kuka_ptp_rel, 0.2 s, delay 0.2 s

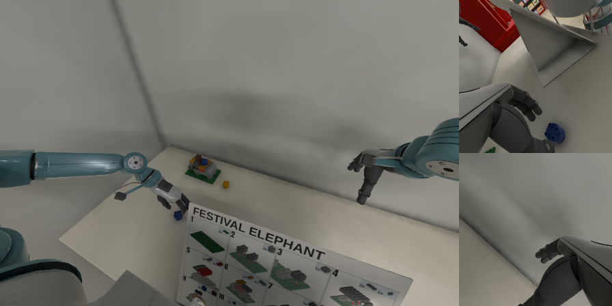R joints 99 47 -86 115 -121 81 -110, 526 -178 259, 0 0 -100, 100 0 0, 96, tips 15 -12 123, 21 106 124, 4 106 125. L joints 73 85 -98 111 117 -43 -75, 345 336 58, 0 0 -100, -20 98 0, 44, tips 15 -17 125, 24 -76 125, 6 -76 126. Torso joints 302. Base. Camera 148 34 586, 70 30 -65, 40 -92 0

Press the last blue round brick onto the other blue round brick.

L: PTP_REL {A1 -0.07, A2 -0.09, A3 0.00, A4 0.00, A5 -0.08, A6 0.10, A7 0.08}
L: GRIP(44.5)
